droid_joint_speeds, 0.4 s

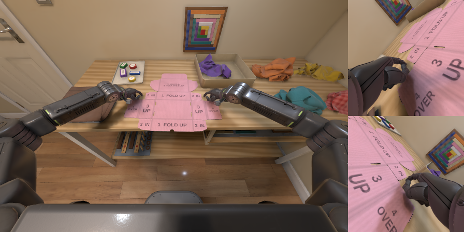R joints 65 53 -77 97 53 -44 32, 603 -210 812, 12 5 -99, 93 35 13, 0, tips 28 66 79, 24 92 102, 4 34 54, -8 32 49, -19 31 46. L joints 66 53 -78 94 54 -43 31, 614 223 811, 13 -4 -99, -94 33 -13, 0, tips 27 -66 79, 24 -92 102, 5 -34 54, -8 -32 50, -19 -32 46. Torso joints 629. Base. Head 0 52. Camera 129 0 1292, 61 0 -79, 0 -100 0

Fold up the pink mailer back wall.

[-0.04, -0.02, -0.01, -0.03, -0.04, 0.04, 0.01, 1.00, 0.000, 0.000, 0.000, 0.000, 0.000, 0.000, 0.000, 0.000, 0.000, 0.000, 0.000, 0.000, 0.000, 0.000, 0.000, -0.04, -0.03, -0.01, -0.03, -0.05, 0.04, 0.03, 1.00, 0.000, 0.000, 0.000, 0.000, 0.000, 0.000, 0.000, 0.000, 0.000, 0.000, 0.000, 0.000, 0.000, 0.000, 0.000, 0.000, 0.000, 0.000, 0.000, 0.00, 0.00]
